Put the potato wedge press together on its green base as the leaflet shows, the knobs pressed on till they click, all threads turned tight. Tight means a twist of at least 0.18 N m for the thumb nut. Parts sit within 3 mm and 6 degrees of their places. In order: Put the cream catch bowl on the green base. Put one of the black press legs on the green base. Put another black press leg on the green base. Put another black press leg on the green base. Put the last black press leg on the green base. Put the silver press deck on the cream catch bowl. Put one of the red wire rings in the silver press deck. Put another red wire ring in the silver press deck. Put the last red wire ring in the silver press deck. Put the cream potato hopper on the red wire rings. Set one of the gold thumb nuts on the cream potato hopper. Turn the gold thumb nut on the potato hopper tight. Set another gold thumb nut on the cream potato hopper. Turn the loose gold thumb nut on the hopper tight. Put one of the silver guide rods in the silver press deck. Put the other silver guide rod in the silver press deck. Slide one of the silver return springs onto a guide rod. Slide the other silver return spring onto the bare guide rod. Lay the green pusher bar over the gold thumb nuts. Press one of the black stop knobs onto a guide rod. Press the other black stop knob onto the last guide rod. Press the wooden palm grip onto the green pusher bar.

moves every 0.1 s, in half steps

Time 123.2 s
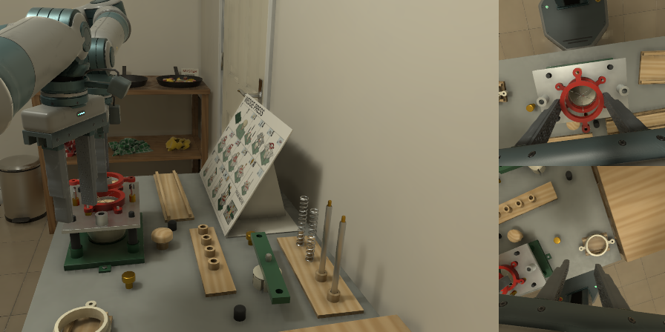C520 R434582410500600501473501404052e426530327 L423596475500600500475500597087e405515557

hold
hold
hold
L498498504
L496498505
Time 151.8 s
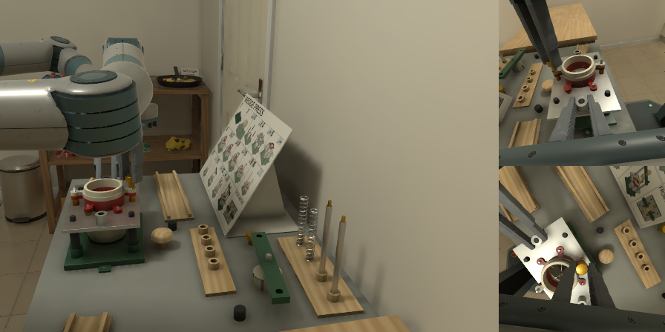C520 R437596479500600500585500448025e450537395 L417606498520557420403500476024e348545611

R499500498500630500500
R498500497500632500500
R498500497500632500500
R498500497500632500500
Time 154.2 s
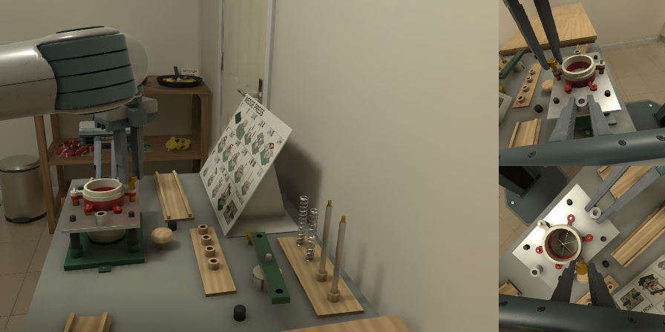C520 R437596479500600500568500573035e448523394 L417606498520557420403500476024e348545611

R497500499500536500500
R499496498500468500500
R501496497500414500500
R501498497500382500500
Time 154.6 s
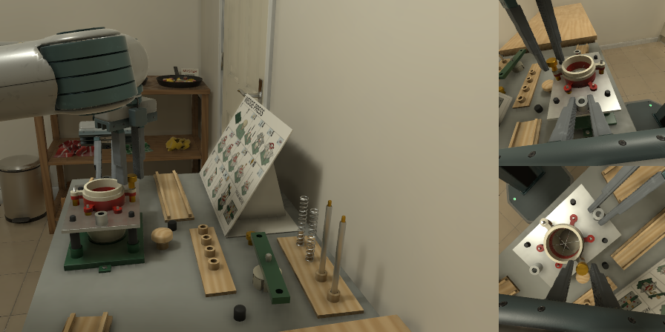C520 R437596479500600500550500587035e448523394 L417606498520557420403500476024e348545611

R499498498500370500500
R499500498500368500500
R499498498502368499500
R498500497500368500500
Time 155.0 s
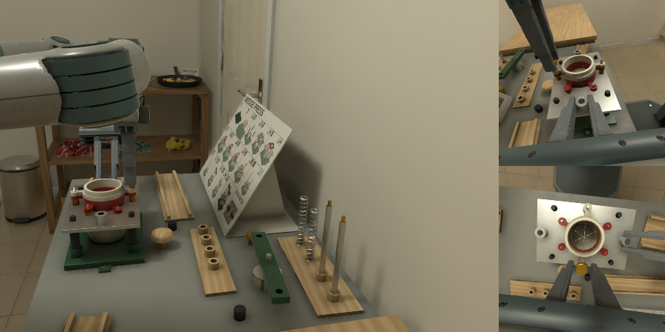C520 R437596479500600500480500598035e449527394 L417606498520557420403500476024e348545611

R498498497500368500500e502516503
R499498498500368500500
R499498498500368500500
R499500498500368500500
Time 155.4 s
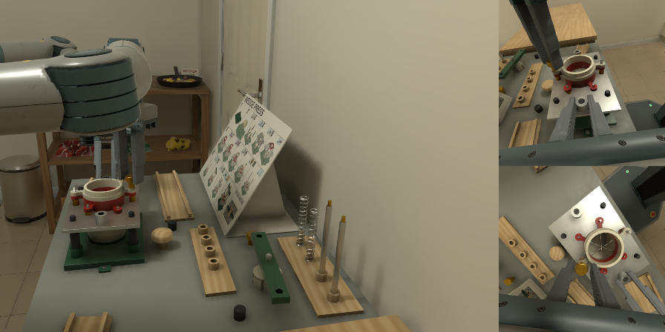C520 R437596479500600499410500543035e449530395 L417606498520557420403500476024e348545611

R499498498502368499500
R499498498502368499500e501512502
R499498496500368500500
R498500497500368500500
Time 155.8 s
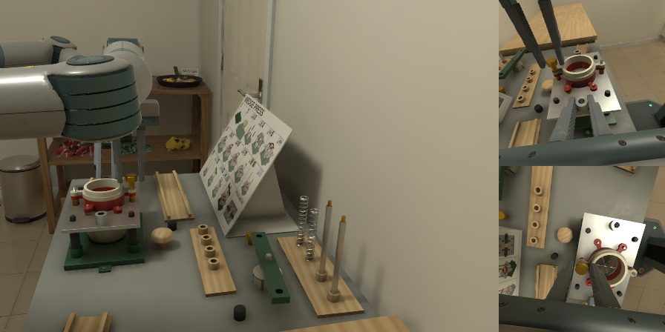C520 R437596479500600499407500463035e449532395 L417606498520557420403500476024e348545611

R499500498500368500500
R499498498500368500500
R499498498500368500500
R498498497500370500500
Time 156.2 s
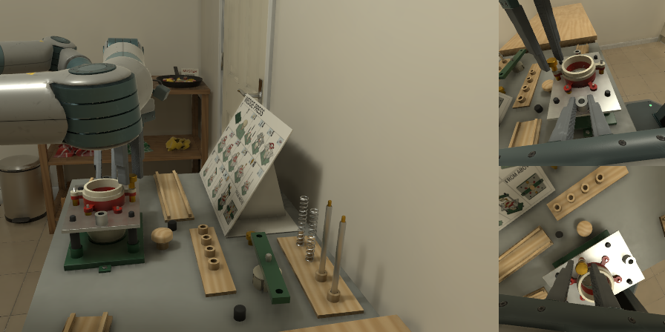C520 R437596479500600500464500407035e450535395 L417606498520557420403500476024e348545611

R499500498500370500500e500506500
R499498498500368500500
R499498498500368500500
R499498498500368500500
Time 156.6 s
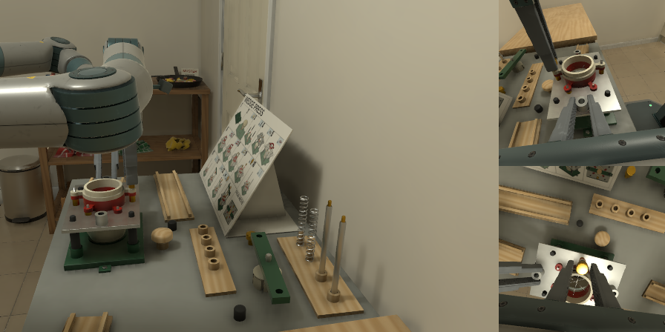C520 R437596479500600500544500410035e450536395 L417606498520557420403500476024e348546611

R499500496502368499500
R499498496502368499500
R499498498501376497500
R497498499499414498500
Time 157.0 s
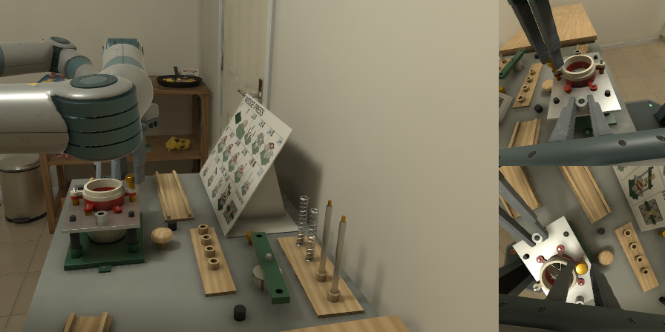C520 R437596479500600501592500461035e450538395 L417606498520557420403500476024e348546611

R497500499500456500500
hold
R499498496500498500500
hold
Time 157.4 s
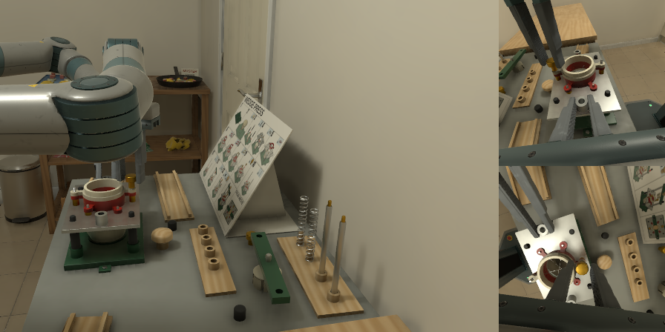C520 R437596479500600500598500479035e450539395 L417606498520557420403500476024e348546611

R499498498500502500493
hold
R499500498500500500500
hold
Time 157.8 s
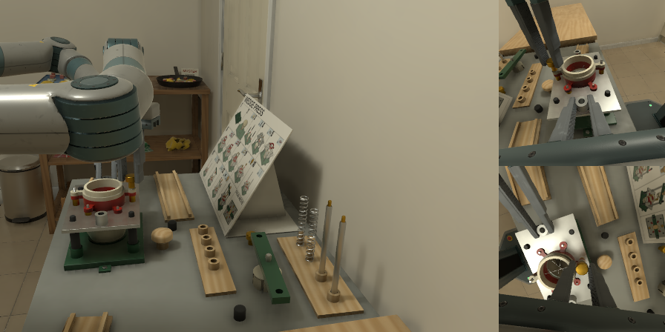C520 R437596479500600500598500479028e450539395 L417606498520557420403500476024e348546611

R498498497500500500496
hold
R498498497500524500494
R499498498500568500500e499488503
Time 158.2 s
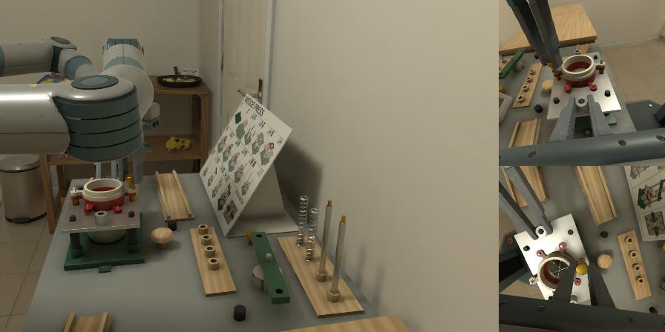C520 R437596479500600500596500471025e450539395 L417606498520557420403500476024e348546611

R499498498500606500500
R499498498500626500500
R499498498500630500500
R498498497500632500500
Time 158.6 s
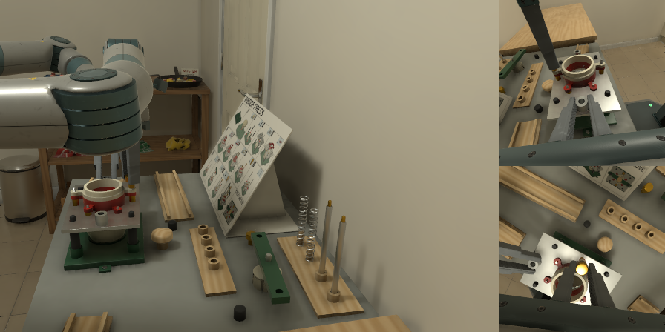C520 R437596479500600500549500413024e450537395 L417606498520557420403500476024e348545611

R498498497500632500500
R498498497500632500500
R498498497500632500500
R498498497500632500500e499486498
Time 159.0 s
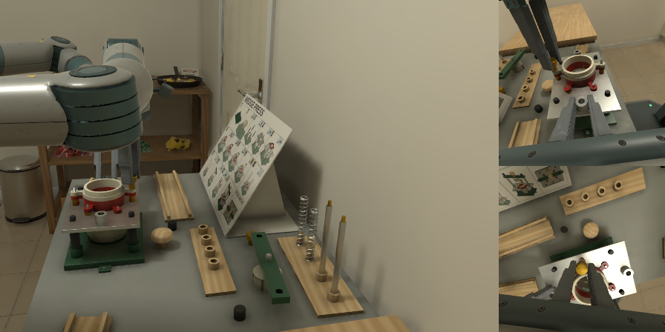C520 R437596479500600500469500405024e450535395 L417606498520557420403500476024e348545611

R499498498500632500500
R499498498500632500500
R499498498501632502500
R499498498501632502500
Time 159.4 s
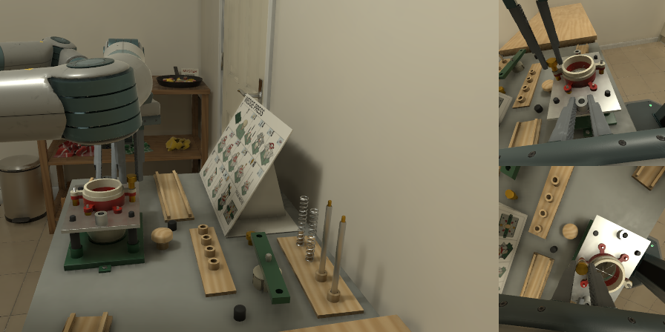C520 R437596479500600500409500458025e449533395 L417606498520557420403500476024e348545611

R498498497500616500500
R498498497500586500500
R498498497500560500500
R498498497500548500500
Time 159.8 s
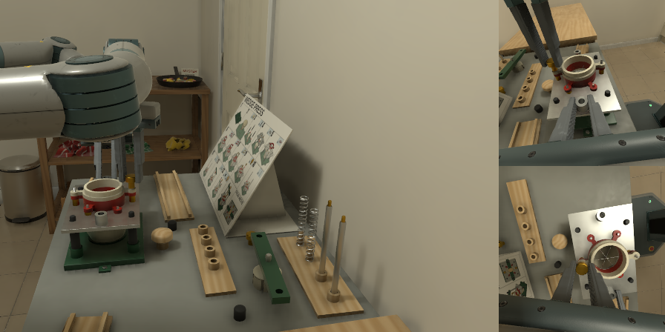C520 R437597479500600500401500510024e449532394 L417606498520557420403500476024e348545611

R499498498500544500500
R499498498500544500500e499494503
R499498498500560500500
R499498498500588500500
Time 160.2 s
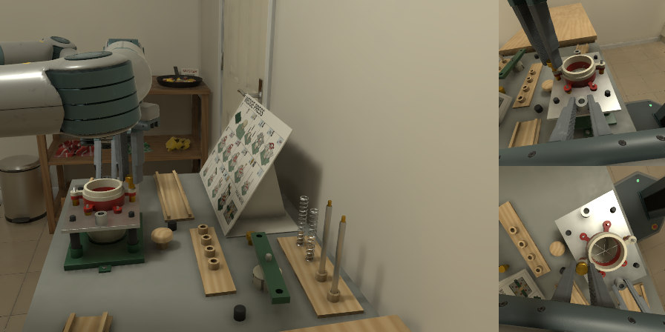C520 R437597479500600500407500536024e449531395 L417606498520557420403500476024e348545611

R499498498500614500500
R499498498500626500500e498486501
R499498498500630500500
R499498498500632500500
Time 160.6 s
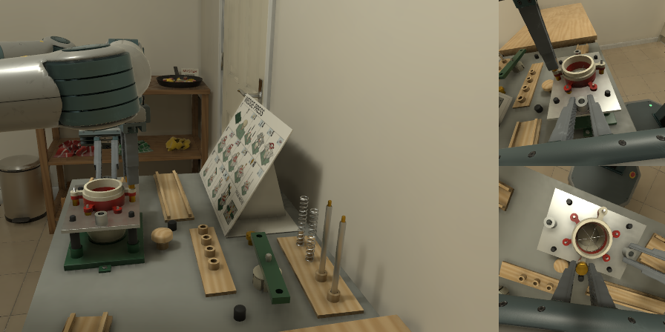C520 R437597479500600500465500594024e449528394 L417606498520557420403500476024e348545611

R499498498500632500500
R499498498500632500500e497480499
R499498498500632500500
R499498498500632500500
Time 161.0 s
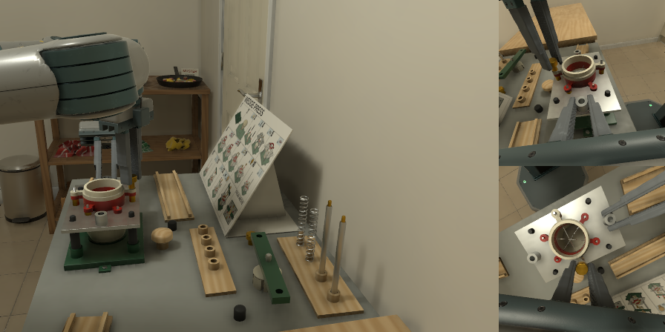C520 R437597479500600500545500589024e448525394 L417606498520557420403500476024e348545611

R499498498500608500510
R499498498500566500500
R498498497500502500500
R498498497500438500500
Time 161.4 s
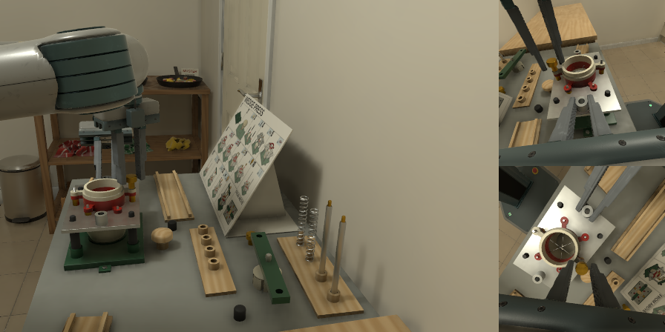C520 R437597479500600500573500568034e448523395 L417606498520557420403500476024e348545611

R498498497502394499500
R499498498502374499500
R499500498500370500500
R499498498500368500500e502516503
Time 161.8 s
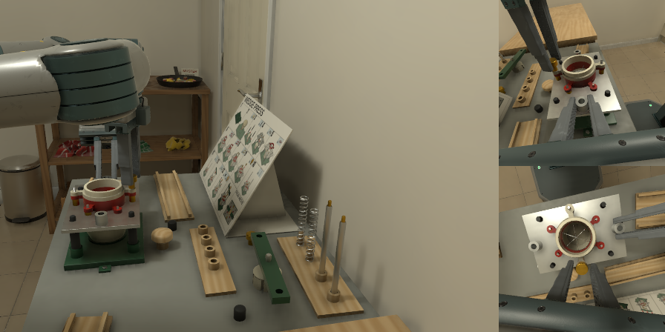C520 R437596479500600500511500599034e449526394 L417606498520557420403500476024e348545611

R499500498500368500500
R498498497502368499500
R498498497502384499500
R499498498500414500500
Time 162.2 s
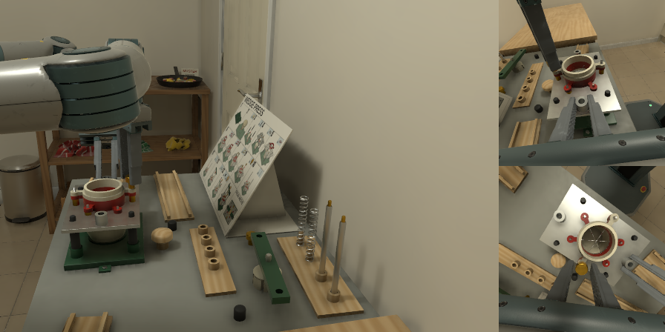C520 R437596479500600500436499577034e449529394 L417606498520557420403500476024e348545611

R499500498500440500500
R499500498500452500500
R498498497500456500500
R498498497500456500500
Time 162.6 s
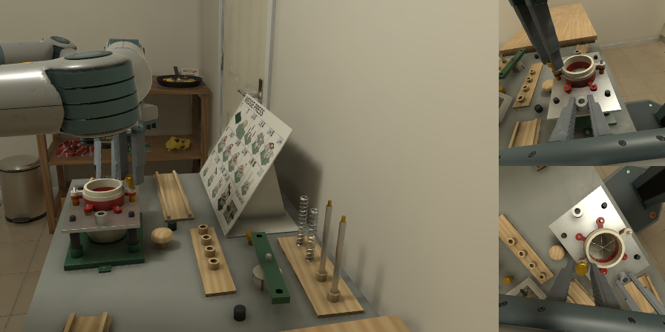C520 R437597479499600500412499548034e449531394 L417606498520557420403500476024e348545611

R499498498502440499500
R499498498502412499500
R499498498500386500500e501508502
R498498497500372500500
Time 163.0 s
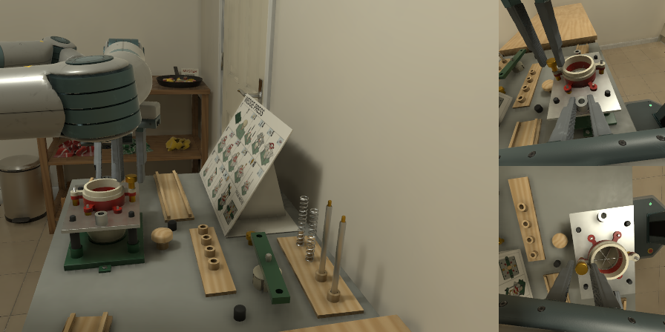C520 R437596479499600500400499503034e449532395 L417606498520557420403500476024e348545611

R499498498500368500500
R499500498500368500500
R499500498500368500500
R499498498502368499500
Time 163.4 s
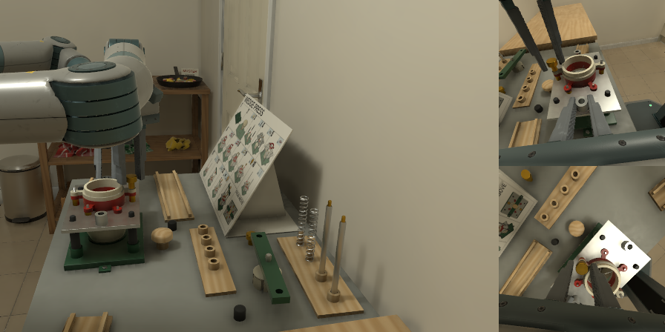C520 R437597479499600499438499422034e450534395 L417606498520557420403500476024e348545611

R499498496502368499500
R499498496500368500500
R498498497499368498500e501508504
R499498498499368498500
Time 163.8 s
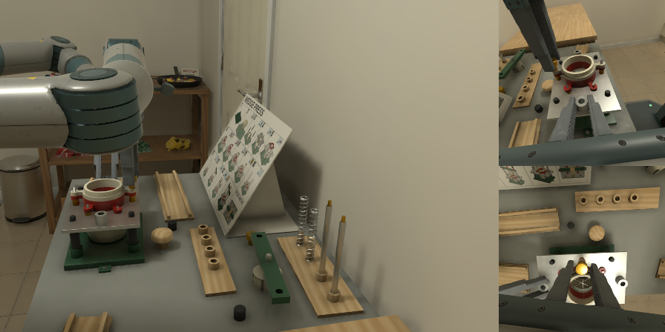C520 R437596479500600500515500401034e450536395 L417606498520557420403500476024e348545611

R499498498500368500500
R499500498500370500500
R499500498500370500500
R499498498502368499500
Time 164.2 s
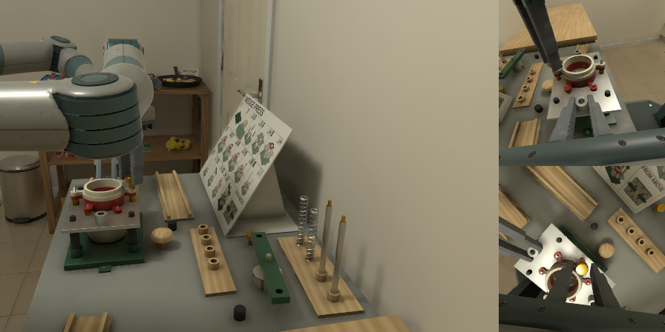C520 R437597479500600500583500444034e450538395 L417606498520557420403500476024e348545611

R499498498500392500500
R498498497500436500500
hold
hold
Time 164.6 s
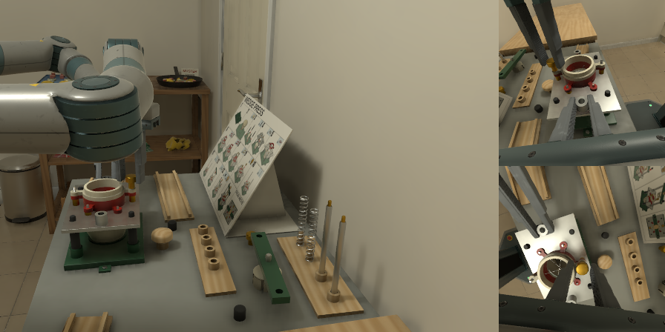C520 R437597479500600500598500479034e450539395 L417606498520557420403500476024e348545611

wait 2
R501498497502500499493
R501498497502500499489
hold
R499498498500508500494
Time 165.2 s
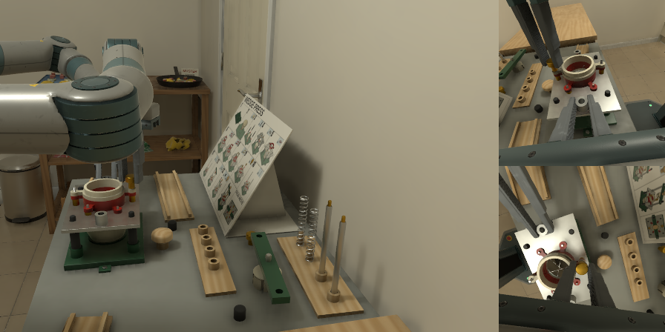C520 R437596479500600500598500479025e450539395 L417606498520557420403500476024e348545611

R499498498500546500500e499492506
R499498498500588500500
R499500498500618500500
R499500498500628500500
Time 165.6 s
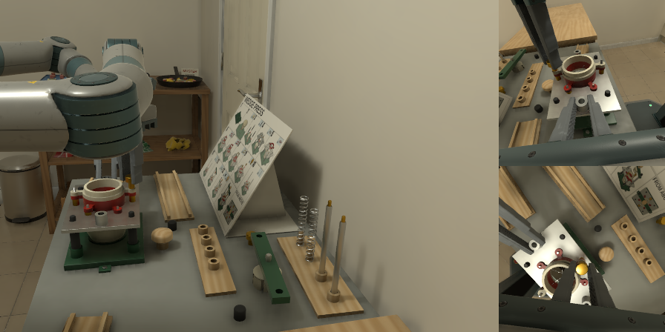C520 R437596479500600500585500447025e450538395 L417606498520557420403500476024e348545611

R499500498500632500500
R499500498500632500500e499490503
R499500498500632500500
R499500498500632500500
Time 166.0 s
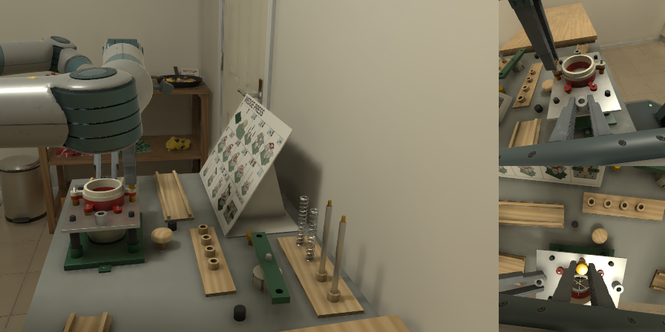C520 R437597479500600499510499400025e450536395 L417606498520557420403500476024e348545611

R499500498500632500500
R498500497500632500500
R498500497500632500500e499486498
R498500497500632500500
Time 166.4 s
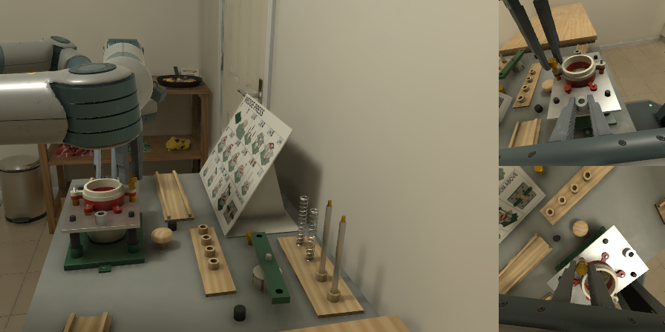C520 R437597479500600499433500425025e450534395 L417606498520557420403500476024e348545611

R498500497500632500500
R498498497500632500500
R498498497500630500500
R498500497500630500500
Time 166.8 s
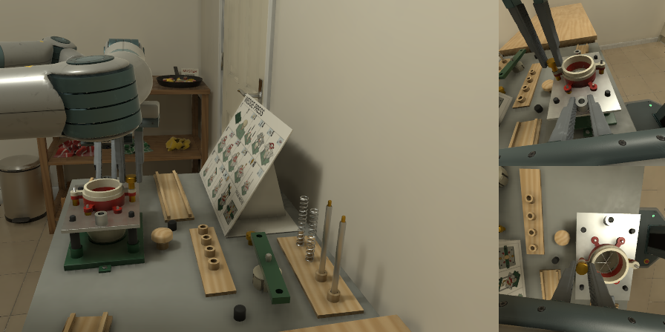C520 R437597479500600499400500498025e449532395 L417606498520557420403500476024e348545611

R498500497500632500500
R498500497500632500500
R498498497500632500500e498482497
R498498497500632500500
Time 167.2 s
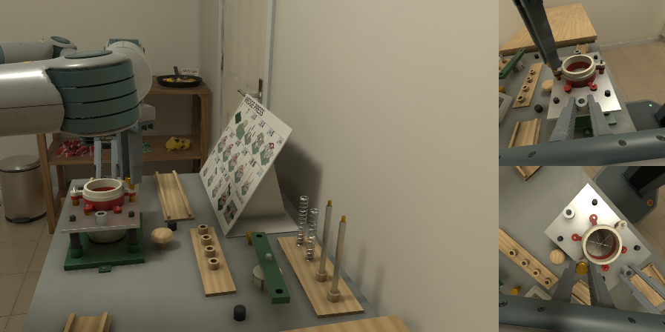C520 R437597479500600500430500572025e449530395 L417606498520557420403500476024e348545611

R499498498500632500500
R499498498500632500500
R499498498500632500500
R499500498500632500500
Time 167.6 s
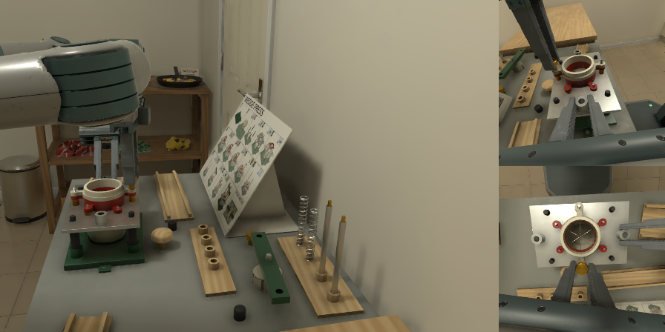C520 R437597479500600500505500600025e449527394 L417606498520557420403500476024e348545611

R499498498500630500500
R499498498500624500510
R499498498500586500500
R498498497500538500500
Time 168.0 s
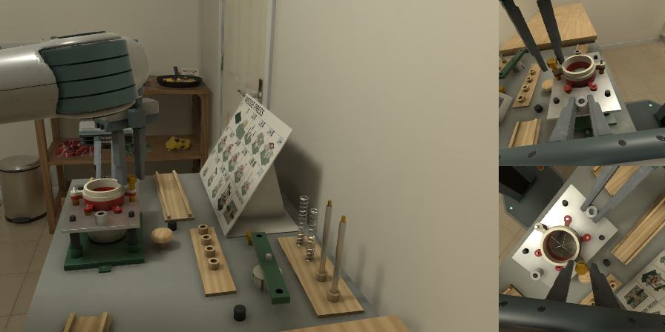C520 R437597479500600500571500570035e448524394 L417606498520557420403500476024e348545611

R498500497500468500500
R498500497500414500500e503512501
R499500498500380500500
R499498498502370499500
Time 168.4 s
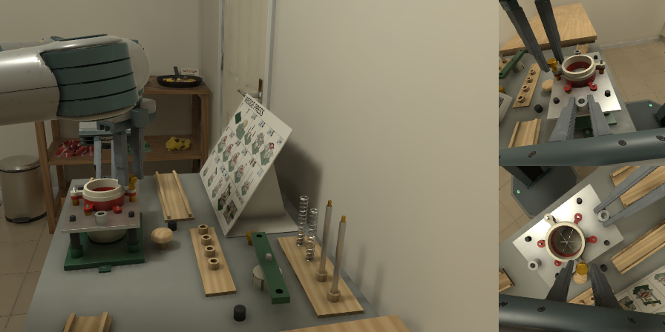C520 R437597479500600500549500587035e448526394 L417606498520557420403500476024e348545611

R499498498502368499500
R498498497502368499500
R498498497500368500500
R499498498500368500500
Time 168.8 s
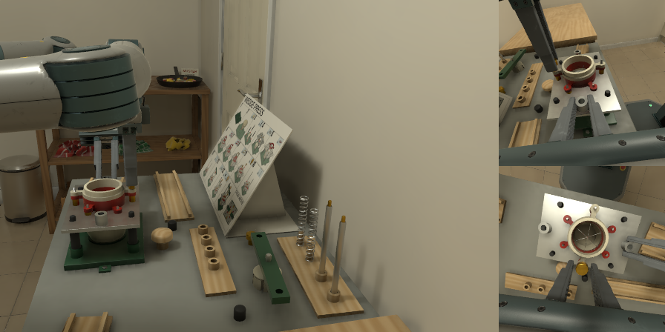C520 R437597479500600500460500592035e449529394 L417606498520557420403500476024e348545611

R499500498500368500500e501510504
R499500498500368500500
R499498498502368499500
R499498498502368499500
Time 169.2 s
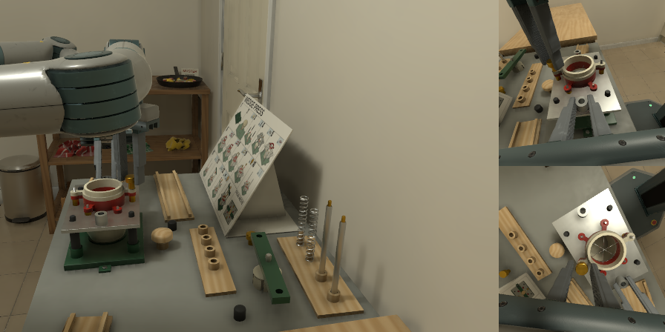C520 R437597479499600500405500533035e449531395 L417606498520557420403500476024e348545611

R498498497500370500500
R498498497500370500500
R499498498500368500500
R499498498500368500500
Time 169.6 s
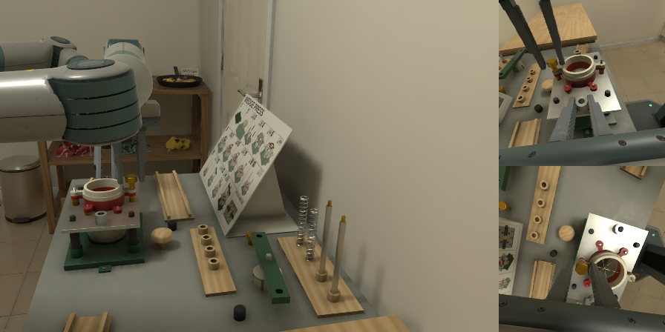C520 R437597479499600500412499453035e449534395 L417606498520557420403500476024e348545611

R501498497500368500500e501510502
R498500497500368500500
R499500498502368499500
R498500497502368499500
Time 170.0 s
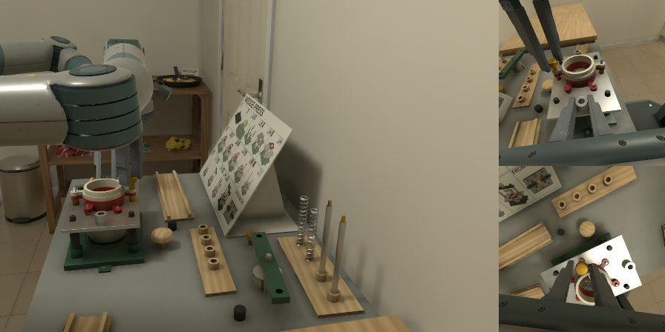C520 R437597479500600499475499403035e450536395 L417606498520557420403500476024e348545611

R499498498500368500500
R499498498499368498500
R499498498499368498500
R499498498500368500500e501504497
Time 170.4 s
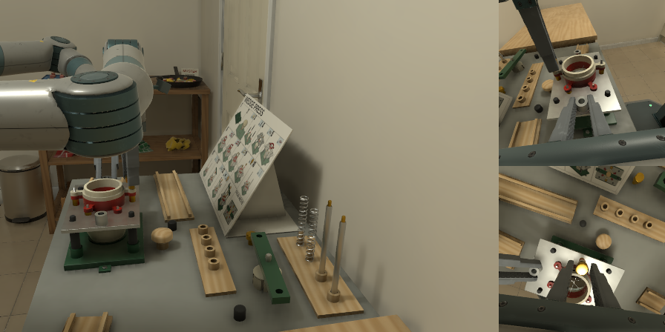C520 R437597479501600500554499416035e450538395 L417606498520557420403500476024e348545611

R498498497500368500500
R499498498500376500500
R499498498500414500500
R499498498500458500500
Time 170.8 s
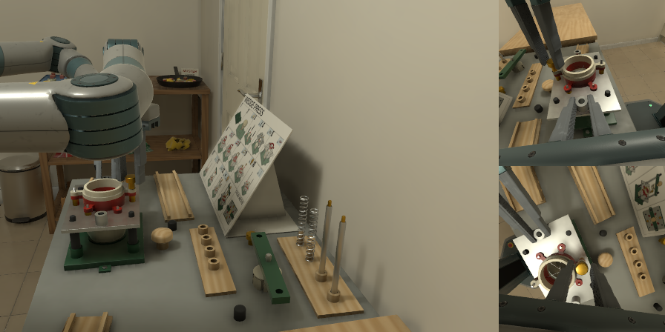C520 R437597479500600500597500474035e450538395 L417606498520557420403500476024e348545611

hold
hold
hold
R498500497502500499493
